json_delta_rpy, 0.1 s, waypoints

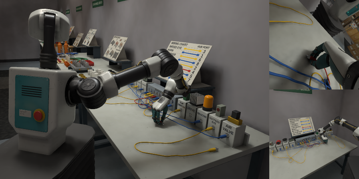R 422 -421 18, 0 1 -100, -78 63 0, 9, tips 15 34 124, 24 58 126, 6 57 125, -10 40 61, -21 40 56. Base. Camera -640 -514 522, 93 21 -29, 23 -97 3

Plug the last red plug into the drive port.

{"arm": {"position": {"x": 0.1, "y": 0.5, "z": 35.9}, "rotation": {"roll": 0.0, "pitch": -0.1, "yaw": -0.1}, "grip": 0.00, "thumb": {"thumb_x": 2.9, "thumb_y": 21.6, "thumb_z": -7.7}, "index": {"index_x": -1.8, "index_y": -10.4, "index_z": -3.7}, "middle": {"middle_x": -0.6, "middle_y": -9.6, "middle_z": -4.7}, "ring": {"ring_x": 0.0, "ring_y": 0.0, "ring_z": -2.5}, "little": {"little_x": 0.3, "little_y": 0.1, "little_z": -1.4}}, "base": {"forward": -0.8, "left": -0.5, "turn_left": 0.0}}
